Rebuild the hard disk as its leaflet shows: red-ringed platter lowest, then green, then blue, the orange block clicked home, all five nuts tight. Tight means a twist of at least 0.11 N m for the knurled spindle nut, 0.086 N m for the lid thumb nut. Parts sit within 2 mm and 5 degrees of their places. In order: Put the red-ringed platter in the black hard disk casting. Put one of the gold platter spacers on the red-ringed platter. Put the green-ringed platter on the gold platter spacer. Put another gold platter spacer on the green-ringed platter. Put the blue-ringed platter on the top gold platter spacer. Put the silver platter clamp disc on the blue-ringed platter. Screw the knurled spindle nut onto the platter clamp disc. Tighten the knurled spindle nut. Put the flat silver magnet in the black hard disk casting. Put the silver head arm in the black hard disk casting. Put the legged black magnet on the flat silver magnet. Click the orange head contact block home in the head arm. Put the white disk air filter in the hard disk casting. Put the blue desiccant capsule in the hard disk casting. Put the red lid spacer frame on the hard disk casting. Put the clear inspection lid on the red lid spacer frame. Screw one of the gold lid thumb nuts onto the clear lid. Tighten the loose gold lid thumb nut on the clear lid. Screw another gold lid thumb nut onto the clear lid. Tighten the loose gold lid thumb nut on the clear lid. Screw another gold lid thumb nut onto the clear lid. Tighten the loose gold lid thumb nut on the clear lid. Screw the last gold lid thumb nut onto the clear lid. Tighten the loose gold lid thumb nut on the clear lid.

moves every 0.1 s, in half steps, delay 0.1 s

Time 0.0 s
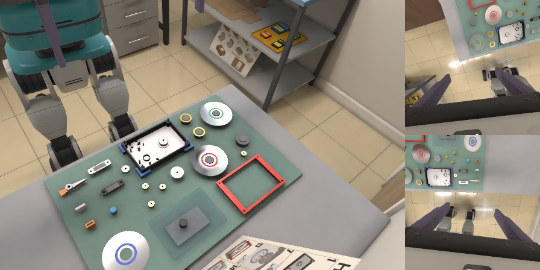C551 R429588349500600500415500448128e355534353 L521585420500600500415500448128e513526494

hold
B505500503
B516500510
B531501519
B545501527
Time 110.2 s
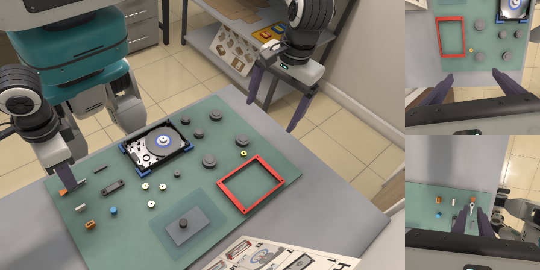C551 R438647331500600500439500579025e372554307 L554627370500600500429500570112e545561445

R503526499
R500524500
R500516500
R500508500
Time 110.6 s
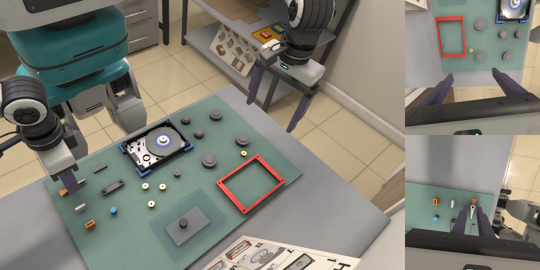C551 R439653330500600500438500579025e374556306 L554627370500600500429500570112e545561445

R500502500
hold
R500500500500500500475
hold
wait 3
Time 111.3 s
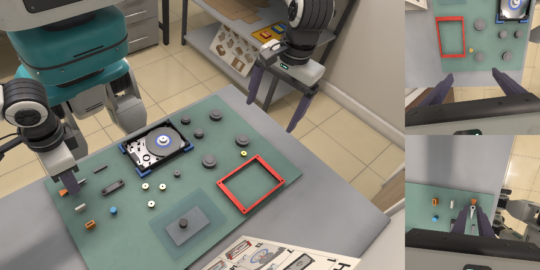C551 R439653330500600500438500579025e374557306 L554627370500600500429500570112e545561445

hold
hold
R500494500
R502486501
R504460506500496500500e496474505
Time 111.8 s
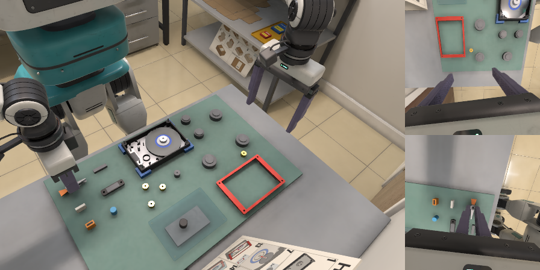C551 R439653330500600500438500579014e374556306 L554627370500600500429500570112e545561445

R513438513500492500500
R535448529500482500500
R556474546502470501500
R565490556502464501500
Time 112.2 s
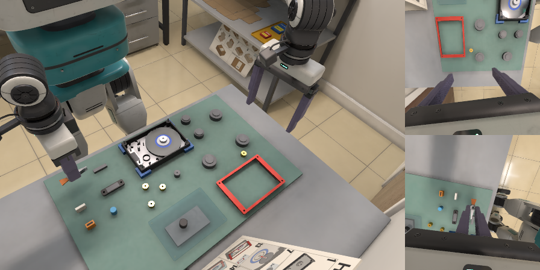C551 R442643334500600500433500574014e376551307 L554627370500600500429500570112e545561445

R565496556500466500500
R564498555501466498500e585492516
R565498556501464498500
R565498556501466498500
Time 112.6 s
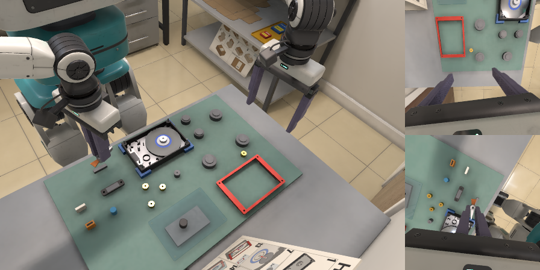C551 R457641346499600500416499554014e396549309 L554627370500600500429500570112e545561445

R562500553501466498500
R554508546501470498500
R543516536501478498500
R525518521501488498500
